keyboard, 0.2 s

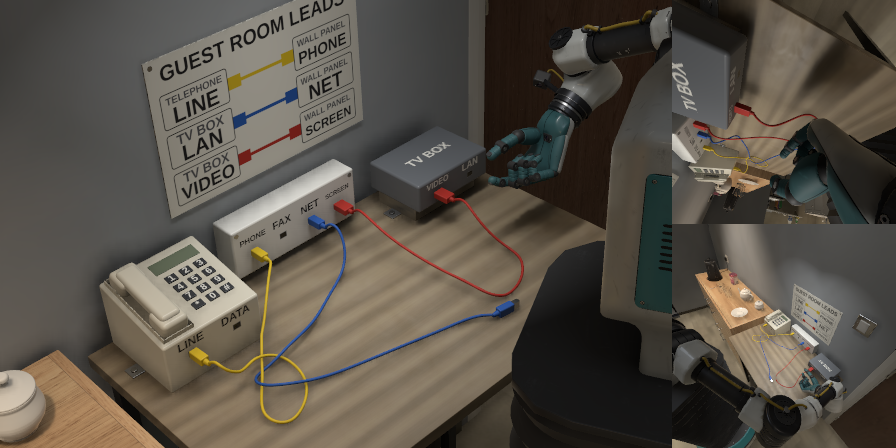R 190 934 1461, -87 -4 -50, 5 98 -18, 15, tips 15 25 124, 15 68 125, 6 44 74, -10 40 66, -21 39 60. Base. Camera 1070, -4 57 82, 100 7 0

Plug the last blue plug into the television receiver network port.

> x1 B -23 -21 4.8
